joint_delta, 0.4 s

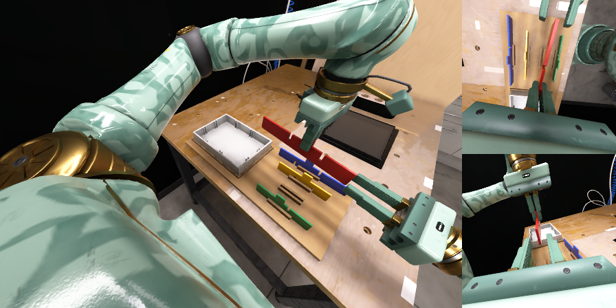R joints 81 52 -91 121 7 18 56, 428 -5 197, 12 99 0, 99 -12 -1, 30. L joints 109 32 -80 107 147 -127 25, 442 115 220, 0 0 -100, -99 12 0, 4. Torso joints 294. Base. Head 46 48. Camera 139 57 467, 47 48 -74, 72 -70 0

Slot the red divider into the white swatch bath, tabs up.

R534651471566455601503500 L501500500500500500501496 B500500500
